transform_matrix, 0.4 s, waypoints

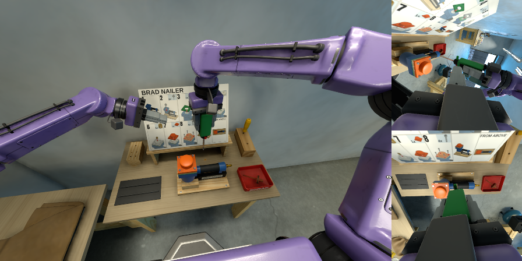R 464 -87 1146, 0 -1 -100, 16 -99 1, 46. L 506 58 1150, 0 -91 -42, 0 -42 91, 0. Base. Camera 130 -11 1469, 68 -9 -72, -14 -99 0
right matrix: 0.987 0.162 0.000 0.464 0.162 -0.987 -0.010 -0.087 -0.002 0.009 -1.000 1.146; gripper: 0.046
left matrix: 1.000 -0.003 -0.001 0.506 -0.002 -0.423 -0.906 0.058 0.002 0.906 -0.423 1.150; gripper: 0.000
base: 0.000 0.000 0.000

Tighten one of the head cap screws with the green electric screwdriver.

right matrix: 1.000 0.005 0.000 0.448 0.005 -1.000 -0.001 -0.042 0.000 0.001 -1.000 1.161; gripper: 0.036
left matrix: 1.000 -0.003 0.000 0.505 -0.001 -0.423 -0.906 0.058 0.003 0.906 -0.423 1.150
